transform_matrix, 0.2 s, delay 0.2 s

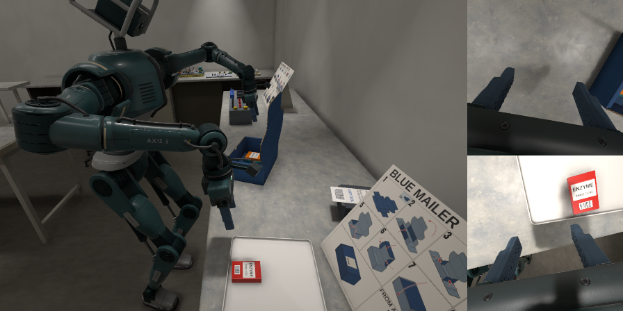R 477 -392 124, 16 2 -99, 13 -99 0, 67. L 471 303 137, 21 1 -98, 1 -100 0, 80. Base. Camera 586 -865 551, -17 86 -47, 98 18 -4
right matrix: 0.979 0.128 0.160 0.477 0.126 -0.992 0.023 -0.392 0.162 -0.002 -0.987 0.124; gripper: 0.067
left matrix: 0.977 0.008 0.213 0.471 0.007 -1.000 0.005 0.303 0.213 -0.004 -0.977 0.137; gripper: 0.080
base: 0.000 0.000 0.000

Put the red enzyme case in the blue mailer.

right matrix: 0.977 0.153 0.147 0.490 0.152 -0.988 0.017 -0.467 0.148 0.006 -0.989 0.118
left matrix: 0.977 0.008 0.213 0.471 0.007 -1.000 0.006 0.303 0.213 -0.004 -0.977 0.137
